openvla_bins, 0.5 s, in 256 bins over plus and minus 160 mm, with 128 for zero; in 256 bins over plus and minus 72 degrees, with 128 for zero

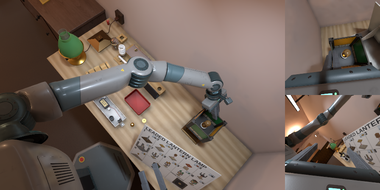R 28 324 771, -34 -90 27, 44 11 89, 128. L 393 115 956, 32 67 67, -74 62 -26, 4. Base. Camera 1927, 3 -35 -94

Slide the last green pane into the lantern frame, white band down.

128 128 128 128 128 128 255 128 128 129 128 128 128 37 128 128 128
